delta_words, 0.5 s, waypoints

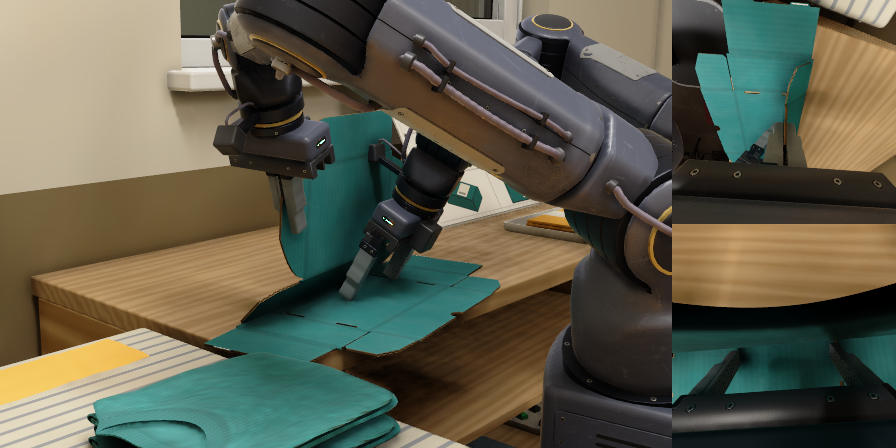R 50 308 1133, -41 88 25, 52 0 86, 110. L -48 201 992, 14 94 32, -85 -5 52, 2. Base. Camera 326, 0 20 98, 100 -1 0

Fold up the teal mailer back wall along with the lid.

R left 1 down 10 away 2 cw 1 tipright 1 open 1 L left 50 up 16 away 31 tipaway 0 close 2 B500500500
